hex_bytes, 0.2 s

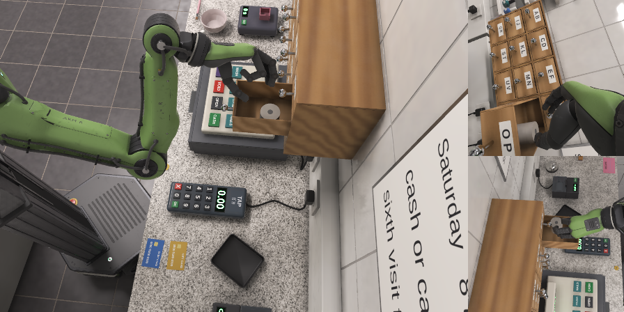R 38 636 456, 48 75 -46, 84 -24 49, 47, tips 15 19 124, 23 80 125, 6 81 125, -10 40 66. Camera 2011, -1 91 42, 100 1 0

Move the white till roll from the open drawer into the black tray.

8468288367F48227F172C7EB74881280884B8077FF842808800800817
